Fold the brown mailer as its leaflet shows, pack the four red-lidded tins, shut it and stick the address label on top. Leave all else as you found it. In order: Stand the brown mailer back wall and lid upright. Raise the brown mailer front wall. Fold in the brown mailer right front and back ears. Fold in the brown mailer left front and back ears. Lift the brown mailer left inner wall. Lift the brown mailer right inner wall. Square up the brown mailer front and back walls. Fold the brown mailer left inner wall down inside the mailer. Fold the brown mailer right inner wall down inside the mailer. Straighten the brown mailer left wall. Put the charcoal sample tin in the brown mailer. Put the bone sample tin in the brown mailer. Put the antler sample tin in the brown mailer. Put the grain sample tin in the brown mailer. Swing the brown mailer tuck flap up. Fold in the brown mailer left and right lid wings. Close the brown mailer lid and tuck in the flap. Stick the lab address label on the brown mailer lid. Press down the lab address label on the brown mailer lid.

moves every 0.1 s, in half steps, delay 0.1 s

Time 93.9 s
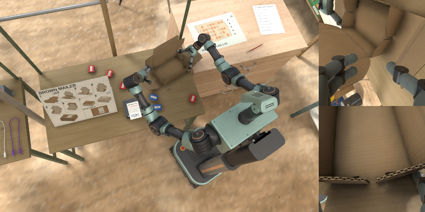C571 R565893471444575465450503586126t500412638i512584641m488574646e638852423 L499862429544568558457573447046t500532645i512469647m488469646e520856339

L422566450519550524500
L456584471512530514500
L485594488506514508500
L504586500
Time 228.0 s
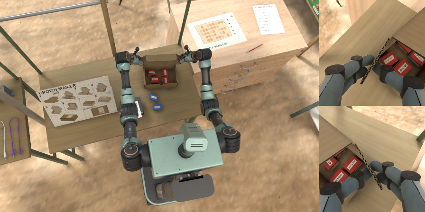C571 R556856455455582535571509570000t500493644i512505645m488514647e594840362 L489856450540582541579491440000t500508644i512496646m488486647e476830350

R471502475494540528500i500481490m500477489 L535502480499458471500m500523489
R478506471510528524500i500480489m500480490 L528506476512472476500i500520489m500520490
R483512468522516520500t500522487m500481491 L523512470523482484500t500478487m500518491
R487516466526510516500 L520516469529488487500
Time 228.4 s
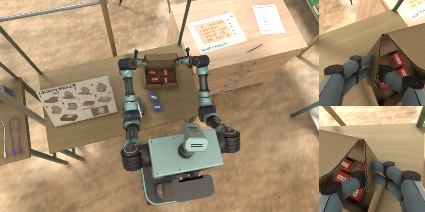C571 R552856451453575546585526546000t500493644i512507645m488509645e592848354 L494856447541575552591474466000t500508644i512495646m488492645e480840342

R490520467526504511500 L517520471529496494500
R491524469526502507500i500478489m500483492 L515524472528500497500
R491526471522498504500 L513526473524502499500
R492528472519498501500 L512528476521502501500
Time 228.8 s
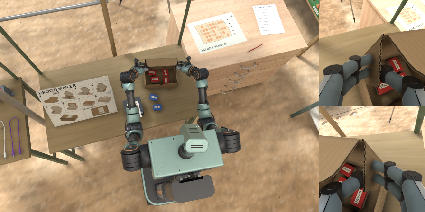C571 R551859445451561562586523545000t500492645i512507645m488508645e592858338 L495859441540562568592477468000t500508644i512494646m488492645e484853328

R494532476518498500500 L511532478519502501500i500522488m500517492
R493534479516498501500i500480491 L510534481516502501500
R493538479513496500500 L510540481513502502500i500521490
R493540481509496500500i500478489 L510542484508502503500i500522489
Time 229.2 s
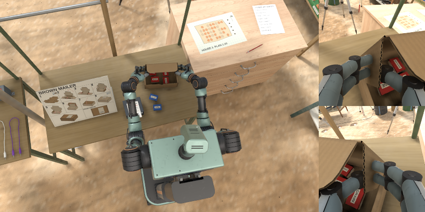C571 R552862440451551571587517547000t500492645i512507645m488508645e592863327 L496862436538551577592483465000t500508645i512494645m488492645e486859317

R493540483504496498500t500523485i500480491m500482491 L510542484503504501500t500477486i500520491m500518492
hold
R494536492 L508538494
hold
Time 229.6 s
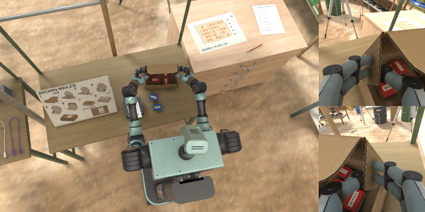C571 R552863439451545575587513548000t500493645i512508645m488508645e592864322 L496863434538545581593487465000t500508644i512494646m488492645e487861313

R495534494490496498500 L509536495
R494524497485494497500 L509526495486502498500
R493514499480494497500 L508516498481502499500
R492504502478492498500 L510506502478502498500
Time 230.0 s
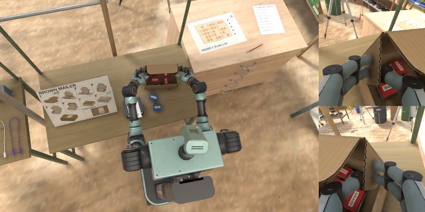C571 R552863439451546574587514548000t500493645i512508645m488508645e592864323 L496863434537546580593486465000t500508644i512493646m488491645e487861314

R491494505479492499500 L511496503478504498500
R488488508479494499500 L511490508478504496500
R488484511479496499500 L510486511480502497500
R484486508484496499500 L514488509485502497500
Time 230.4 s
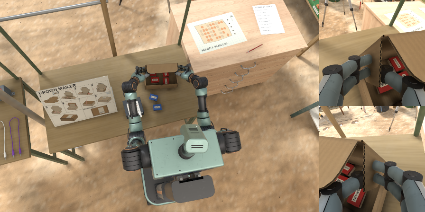C571 R551861440451557566586520547000t500493645i512508645m488508645e592861332 L496861436538557573593480468000t500508645i512493646m488492646e487857321

R481492503488496499500 L519494506489504497500
R481496499 L519498501
R483498498496494502500
R485500497
